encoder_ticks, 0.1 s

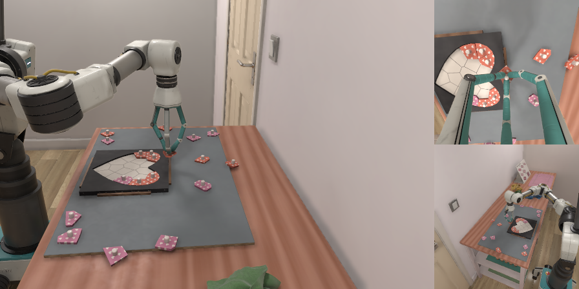R joints 105 52 -84 120 96 -97 103, 566 -201 71, 1 1 -100, 82 -58 0, 7, tips 0 -9 199, 8 4 199, -9 5 199. Torso joints 208. Base. Camera 568 -1174 535, 14 90 -42, 99 -13 4
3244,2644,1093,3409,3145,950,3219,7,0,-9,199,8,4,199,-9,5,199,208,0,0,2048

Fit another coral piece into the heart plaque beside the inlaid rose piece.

3249,2748,1099,3509,3167,942,3549,0,0,0,196,-5,-3,194,4,-2,194,208,0,0,2048
